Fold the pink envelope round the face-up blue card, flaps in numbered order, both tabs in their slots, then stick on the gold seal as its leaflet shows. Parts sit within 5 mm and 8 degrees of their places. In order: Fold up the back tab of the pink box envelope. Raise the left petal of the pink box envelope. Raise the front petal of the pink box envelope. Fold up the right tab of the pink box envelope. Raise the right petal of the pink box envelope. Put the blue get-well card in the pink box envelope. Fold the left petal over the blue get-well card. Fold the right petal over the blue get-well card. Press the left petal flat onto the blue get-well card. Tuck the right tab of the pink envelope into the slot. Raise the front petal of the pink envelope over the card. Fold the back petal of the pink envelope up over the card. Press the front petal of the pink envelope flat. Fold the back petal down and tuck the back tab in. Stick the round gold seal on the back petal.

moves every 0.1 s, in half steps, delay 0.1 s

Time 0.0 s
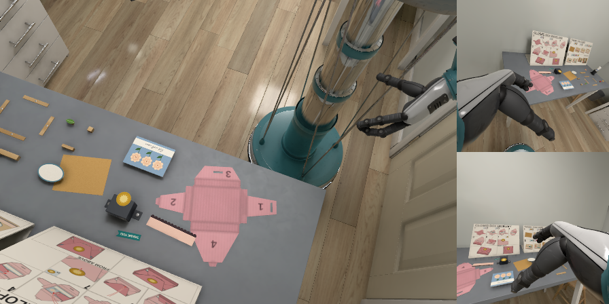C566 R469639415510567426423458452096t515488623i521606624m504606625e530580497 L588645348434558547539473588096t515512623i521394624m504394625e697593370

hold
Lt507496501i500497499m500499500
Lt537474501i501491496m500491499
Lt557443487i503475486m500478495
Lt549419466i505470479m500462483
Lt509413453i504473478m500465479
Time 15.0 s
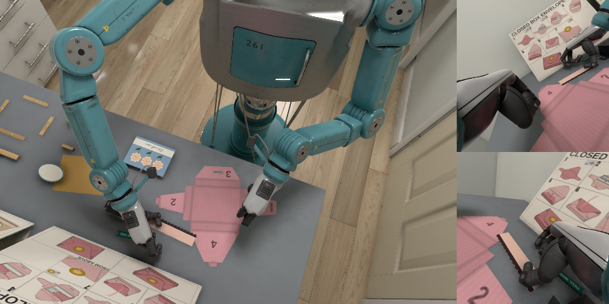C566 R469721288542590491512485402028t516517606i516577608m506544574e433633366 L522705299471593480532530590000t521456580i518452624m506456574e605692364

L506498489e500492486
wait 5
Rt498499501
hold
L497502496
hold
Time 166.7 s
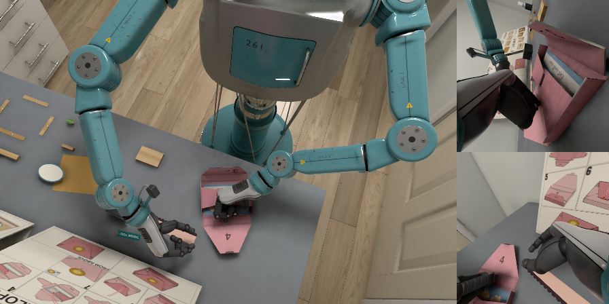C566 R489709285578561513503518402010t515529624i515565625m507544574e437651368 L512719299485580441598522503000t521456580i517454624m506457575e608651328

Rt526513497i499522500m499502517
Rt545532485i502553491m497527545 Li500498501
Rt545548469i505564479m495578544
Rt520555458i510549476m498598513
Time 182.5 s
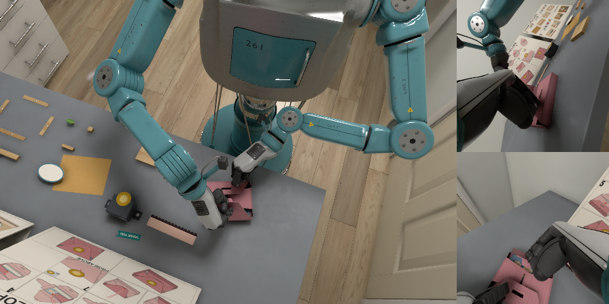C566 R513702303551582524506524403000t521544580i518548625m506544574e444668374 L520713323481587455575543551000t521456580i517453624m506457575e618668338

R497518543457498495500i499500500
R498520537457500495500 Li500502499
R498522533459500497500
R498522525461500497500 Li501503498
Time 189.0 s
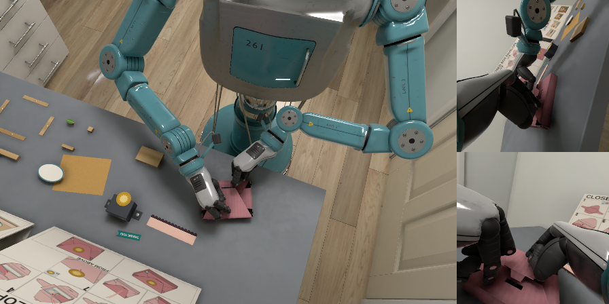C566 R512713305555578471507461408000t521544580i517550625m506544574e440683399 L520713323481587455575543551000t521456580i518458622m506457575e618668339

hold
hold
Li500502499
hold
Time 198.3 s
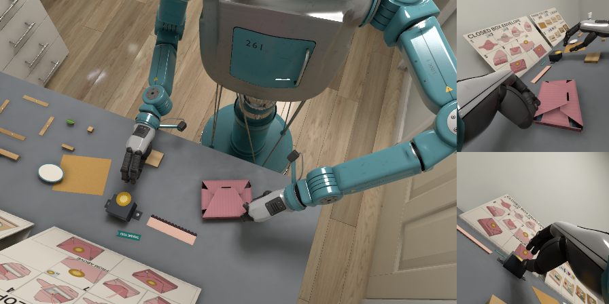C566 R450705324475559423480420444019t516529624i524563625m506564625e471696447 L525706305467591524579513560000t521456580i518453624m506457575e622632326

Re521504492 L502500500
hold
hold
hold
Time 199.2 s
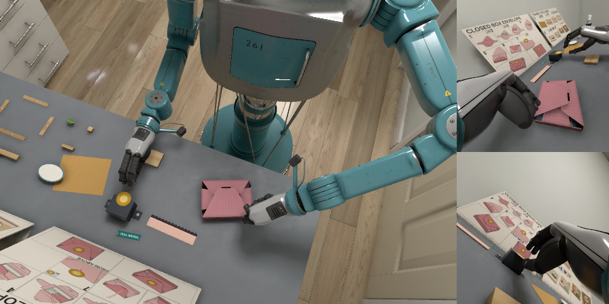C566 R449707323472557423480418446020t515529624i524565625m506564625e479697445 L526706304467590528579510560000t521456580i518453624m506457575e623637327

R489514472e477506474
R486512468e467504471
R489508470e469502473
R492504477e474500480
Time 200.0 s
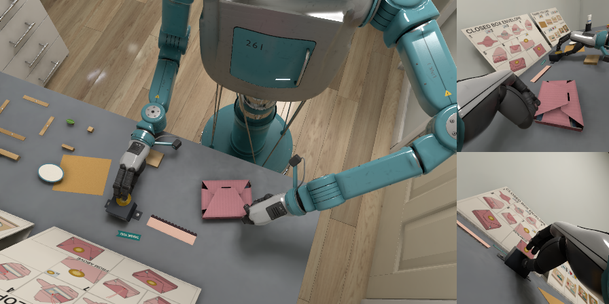C566 R446710315472557423480418446020t515529624i524565625m506564625e472698437 L526706304467590528579510560000t521456580i518453624m506457575e623637327

Rt500505500i500495500m500496500
Rm500496500
Rt500504500i500495500m500496500
Rt500504500i500495500m500496500
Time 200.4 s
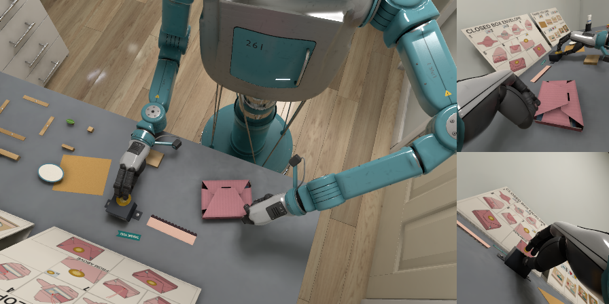C566 R446710315472557423480418446012t515534624i524560625m506561625e472698437 L526706304467590528579510560000t521456580i518453624m506457575e623637327

Rt500504500i500495500m500496500
Rt500504500i500495500m500495500
Rt500504500i500495500m500495500
Rt499504500i500495500m500495500
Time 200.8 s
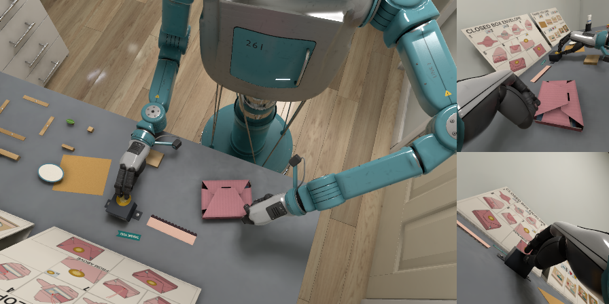C566 R446710315472557423480418446001t516538624i524554626m506555625e472698437 L526706304467590528579510560000t521456580i518453624m506457575e623637327

Ri500498500m500498500
Rt500507497i499496498m500498498
Rt501514494i498493496m500495496
Rt502519492i497491496m499492496
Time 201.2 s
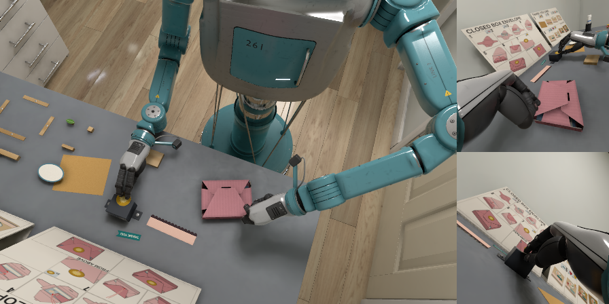C566 R446710315472557423480418446000t515540624i524552626m506553625e472698437 L526706304467590528579510560000t521456580i518453624m506457575e623637327

hold
Ri497491496
Ri498490496
hold
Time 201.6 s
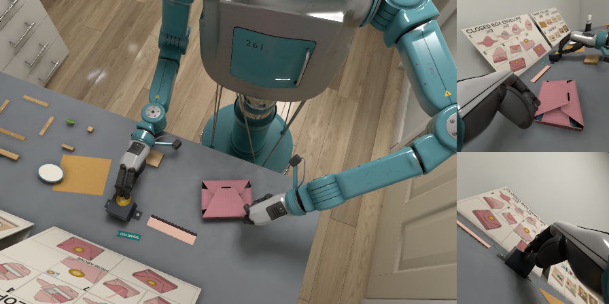C566 R446710315472557423480418446000t515542624i523552625m506551624e472699437 L526706304467590528579510560000t521456580i518453624m506457575e623637327

hold
hold
R496494499508502499500
R495490497515502495500e453492500
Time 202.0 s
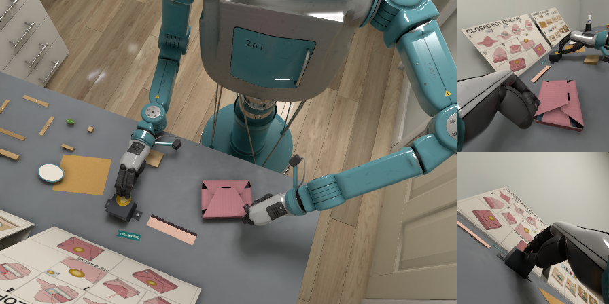C566 R446710315472558423480418446000t515542624i524551625m506551624e472699437 L526706304467590528579510560000t521456580i518453624m506457575e623637327

R497490496519500493500e430484496
R499488494523498490500
R497486492528498489500
R497484492530500489500
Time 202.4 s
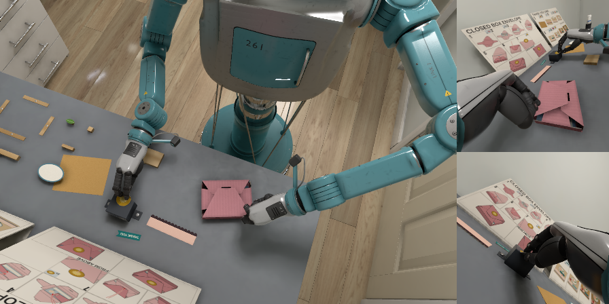C566 R445709314476571434475429434000t516541624i524551625m505550624e458695436 L526706304467590528579510560000t521456580i518453624m506457575e623637327

R497480492527500491500
R499476492517500495500m500497497
R499472494
R499464494t501520492i497492497m500498499
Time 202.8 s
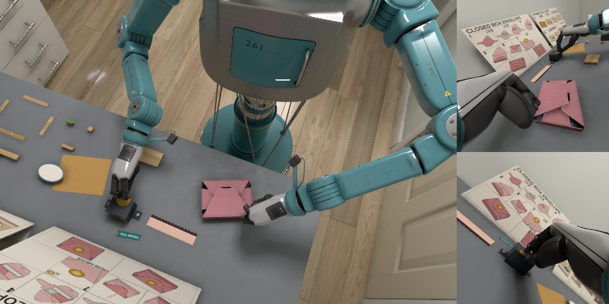C566 R445708313480583447471444423000t516539625i524550625m505549623e444689429 L526706304467590528579510560000t521456580i518453624m506457575e623637327

R499452496t501522490i498494497m500499500
R512446500496496499500t502524490i498494497m500497499
R535442504493490497500t501523493i500498500m500498500
R571468510495482495500t501512496i501501501m500500501
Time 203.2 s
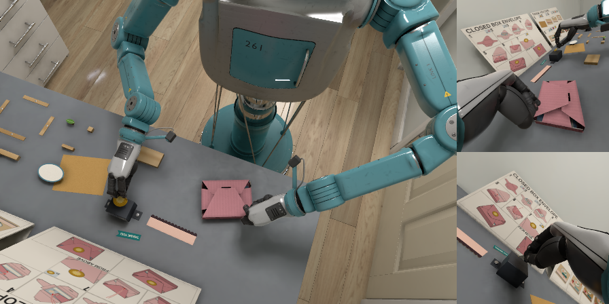C566 R446699312481581445472441424000t516541624i522545623m505547622e441688427 L526706304467590528579510560000t521456580i518453624m506457575e623637327

R600492503493476493500t500511497e516512501
R620500499490472492500t500511496i499497499m500499500e528518499
R628502502488470492500e536522498
R630508501488470490500t501511496i498495498m500498499e542524497
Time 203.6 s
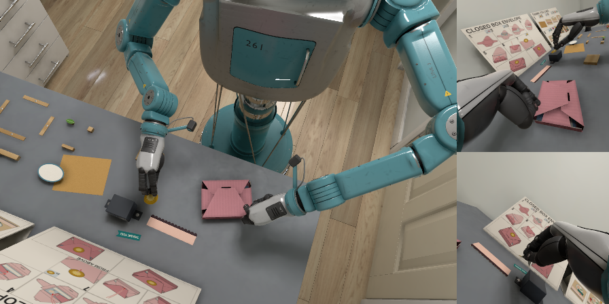C566 R468697313495578438483438424000t515544624i524549625m505548623e444690427 L526706304467590528579510560000t521456580i518453624m506457575e623637327

R628514498488470490500
R625518496488470490500t501510496
R619522497488470492500t502511496
R605524496489474494500t502512495i498494498m500498499
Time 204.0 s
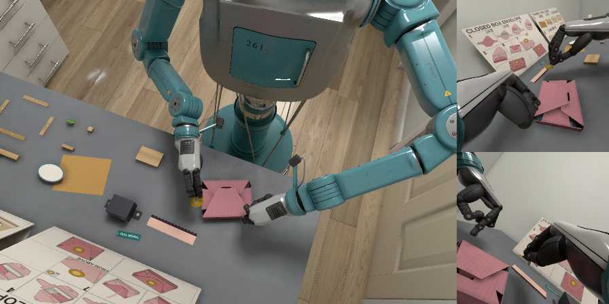C566 R496699312514572432495432427000t514544624i524549625m505547623e454695426 L526706304467590528579510560000t521456580i518453624m506457575e623637327

R581526496491478494500t502511496
R552522497495486495500t501505498i499496499m501501501
R524512498t501504499i499497499
R506504499500498500500
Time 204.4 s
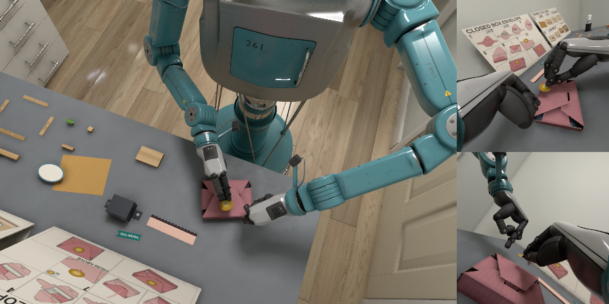C566 R511704311526567431502428431000t515544624i524550626m506547623e463698424 L526706304467590528579510560000t521456580i518453624m506457575e623637327

R500500500500498500500i499496499
hold
Rt501506498
hold
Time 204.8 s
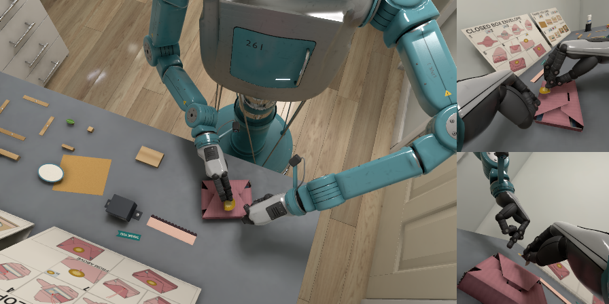C566 R512704311526567431502428431000t515543624i524549625m506547623e463698424 L526706304467590528579510560000t521456580i518453624m506457575e623637327

Rt500504499i499499499m500501501
Rt501506498i499496499
Rt501504498i499499499
Rt501505498i499498499
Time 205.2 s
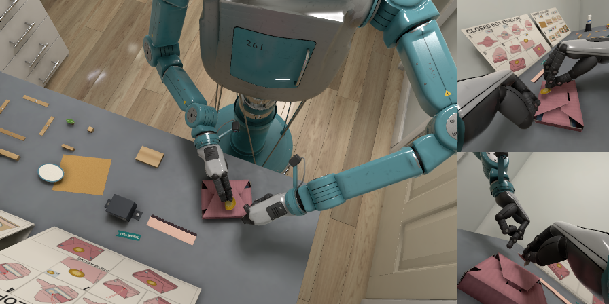C566 R512704311526567431502428431000t515543624i524550625m506548624e463698424 L526706304467590528579510560000t521456580i518453624m506457575e623637327

R500502500t500506498i499497499m500499500
R498508500500494500500t500509497i499495498m500498499
R496514503500490500500
R492518503500486500500
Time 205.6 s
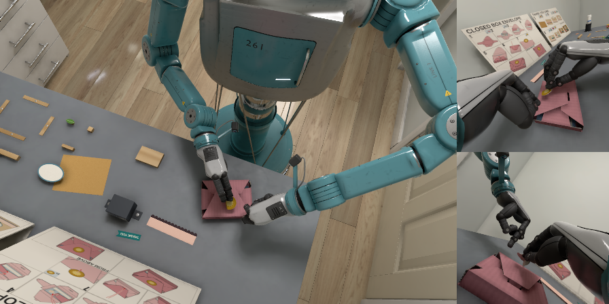C566 R512705311528567432504428431000t516543624i524550625m506548624e462698424 L526706304467590528579510560000t521456580i518453624m506457575e623637327

R494516503500486500500t500509497
R496508499t500503498i499502500m500504500
R499500496500496500500t500488501i501514502m501515502
R501496496t500480501i501521501m500526503
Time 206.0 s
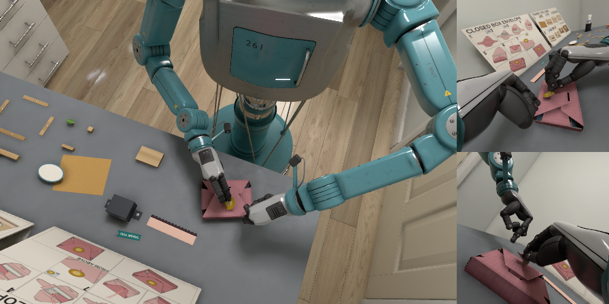C566 R511708312533567434509428431000t516544624i524552625m506550624e456696422 L526706304467590528579510560000t521456580i518453624m506457575e623637327

R501494496t499476501i500521500m500520501
R501494494i499516498m499512499
R501494494i498511498
R501494494i498507499
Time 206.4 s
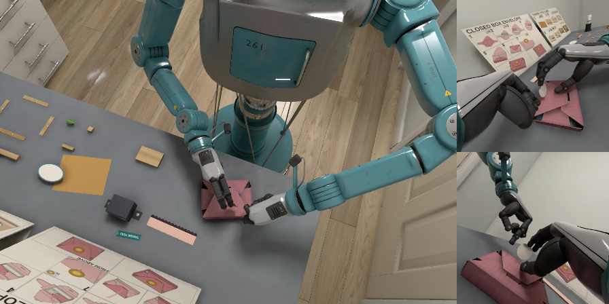C566 R511706310533567434510428431039t515520625i524575625m506574625e455695421 L526706304467590528579510560000t521456580i518453624m506457575e623637327

R501494496i499504499m500501500
R501494496i500501500
R501494494i500499500
R501494494i500498501
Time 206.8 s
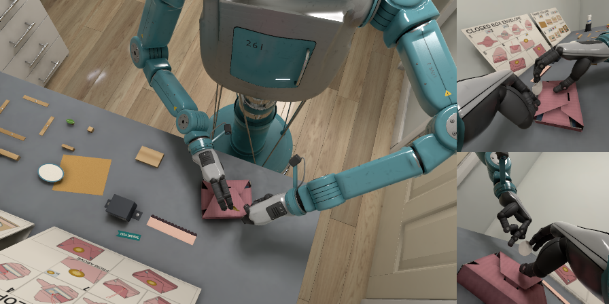C566 R511705309533567434510428431044t515518625i523580624m506575625e454695419 L526706304467590528579510560000t521456580i518453624m506457575e623637327

R499494494i501497501
R499494494i501497501
R501494494i501497500
R501496496i500497500
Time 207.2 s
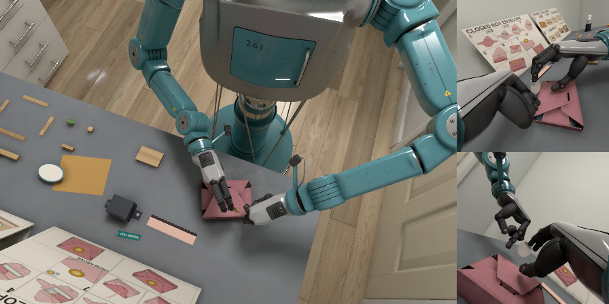C566 R511704308533567434510428431043t515518625i524577625m506575625e454695417 L526706304467590528579510560000t521456580i518453624m506457575e623637327

hold
hold
Ri500499500
hold
hold
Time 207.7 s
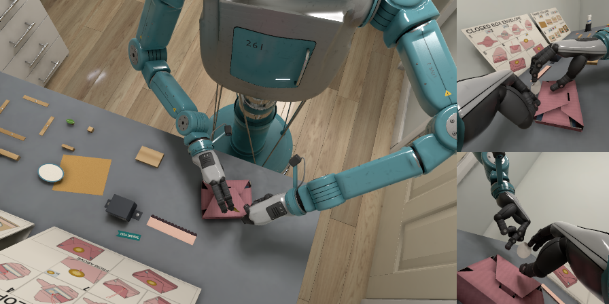C566 R511704308533567434510428431042t515518625i524575625m506575625e454695417 L526706304467590528579510560000t521456580i518453624m506457575e623637327

hold
R498500498502502510500t500506500i500495500m500495500 L503504493504506511500e515550516
R497500496502504520500t500511500m500490500 L509510484508510523500
R499502496503504526500t500506500i500495500m500495500 L517514479510512531500
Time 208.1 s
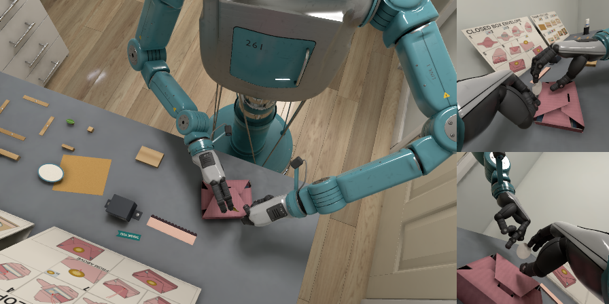C566 R511704307529569434512429431036t515521625i524572625m506572625e453694416 L526707304464588531580513558000t521456580i518453624m506457575e624641328

R499502496503502528500t500505500i500495500m500495500e486490476 L517512479510514535500
R497500496501502528500t500503500i500495500 L515514479511516537500
R497502494501504530500t500505499i500499500m500497499 L514514477513516536500
R499504494501504530500t501512497i499496499m500494498 L509512484509510527500
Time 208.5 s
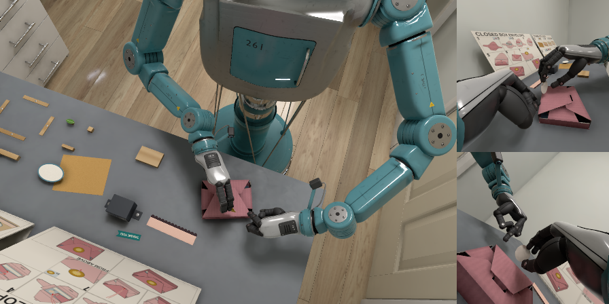C566 R510704307513574434525433430022t515528625i524565625m506566625e451693412 L529709300447574542581528551000t521456580i518453624m506457575e625661337

R499502496501504530500t500500499i500499500m500499500e497494472 L503506493502504514500
R499502496503504528500t500497501m500501501
R501502496503504528500
R501502496502502522500
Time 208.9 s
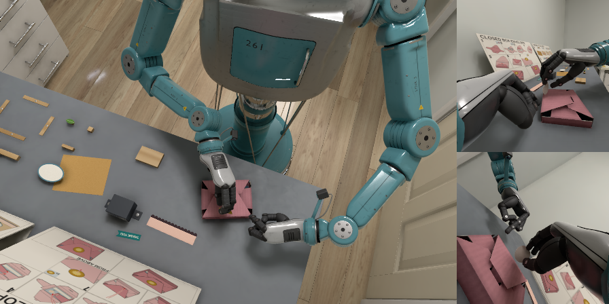C566 R509705305495576435536441428019t515530624i524564625m506564625e451692406 L530710298442567546580535550000t521456580i518453624m506457575e620667339

hold
hold
R500500500500500500500
hold
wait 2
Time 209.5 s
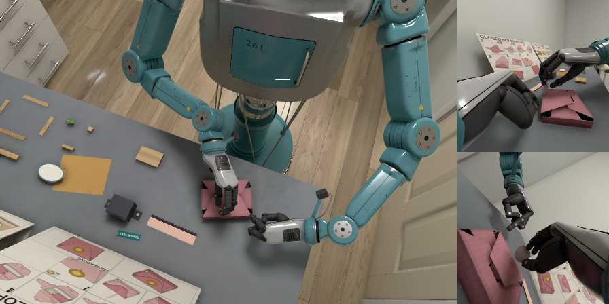C566 R509705305489576436540444427020t515529625i524564625m506564625e452692404 L529710298442568546580535550000t521456580i518453624m506457575e620667339

R504506511481502507500
R508512523464500514500
R508516525472500513500
R505514517491500504500
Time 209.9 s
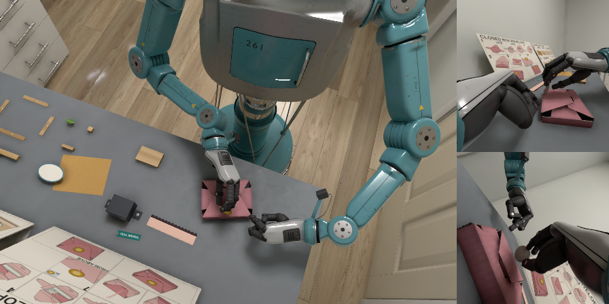C566 R510706308485564425544436436020t515529625i524564625m506564625e455695411 L530710298442568546580535550000t521456580i518453624m506457575e620667339

R502510512511502492500
R502506512526502485500i501501501
R502502512532490498500
R502504512535476514500
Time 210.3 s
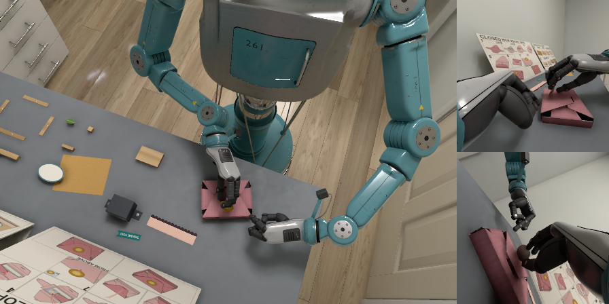C566 R510708311488572432540441430021t515529625i524565626m506564625e456695413 L529710298442568546580535550000t521456580i518453624m506457575e620667339

R498504511533468525500
R500502510529470525500
R499502508517480517500i499499499
hold
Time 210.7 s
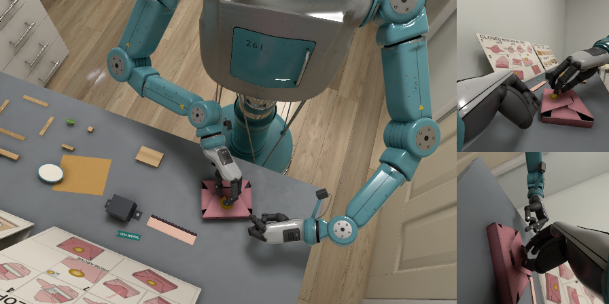C566 R511709313487583446562464430021t515529625i525566626m506564625e444686401 L529710298442568546580535550000t521456580i518453624m506457575e620667339

R500500500
hold
hold
hold
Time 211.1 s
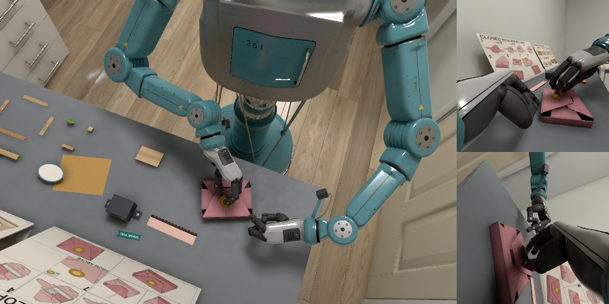C566 R510709314487584447564466431020t515529625i524564625m506564625e443685399 L529710298442568546580535550000t521456580i518453624m506457575e620667339

hold
hold
R499498496501484506500 L494500501
R499496492502466514500 L486500502
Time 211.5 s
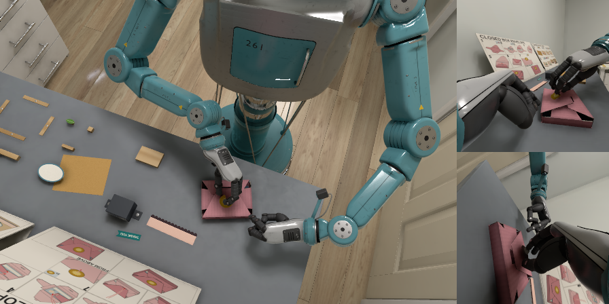C566 R511709314488584447565466432020t515529625i524564625m506564625e443685399 L529710298442568546580535550000t521456580i518453624m506457575e620667339

R498496490505456517500 L482502503
R500498490505454517500 L483502505
R500500490503460516500 L485502505
R499504492502468512500 L485500505
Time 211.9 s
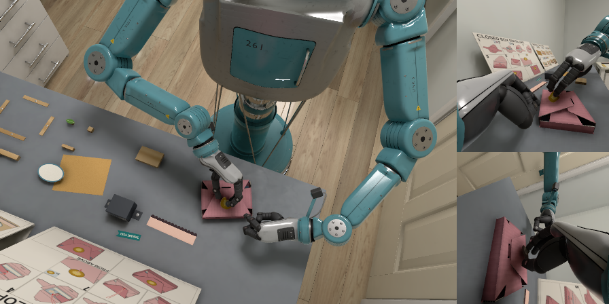C566 R511708311493584446586477454020t515529625i524564625m506564625e435674390 L526710299442568546580534550000t521456580i518453624m506457575e618668338

R499508496503482506500 L488500502
R500508498
R502506500
Re497494496
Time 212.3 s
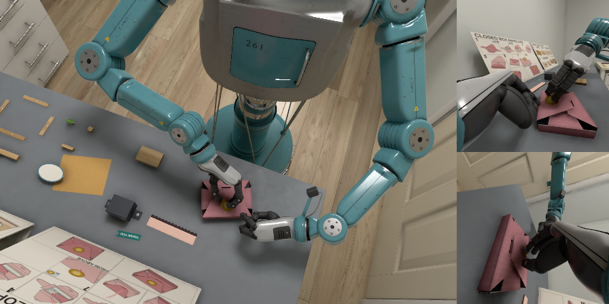C566 R511710311496584446591481464020t515529625i524564625m506564625e432668386 L524710299442568546580535550000t521456580i518453624m506457575e617668338

hold
hold
hold
hold
